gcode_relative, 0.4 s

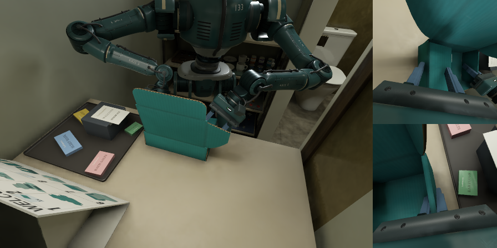R 379 -262 27, 51 -21 -83, -37 -93 1, 9. L 458 -71 82, 18 -58 -80, -51 -74 43, 51. Base. Camera 913 -196 529, -74 8 -67, 7 100 4

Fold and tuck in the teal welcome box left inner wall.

T1 G91 G1 X0.0 Y0.0 Z0.0 A0.0 B0.0 C0.0 S0.4
T2 G91 G1 X1.6 Y-2.5 Z-16.9 A11.3 B-11.8 C7.2 S45.3
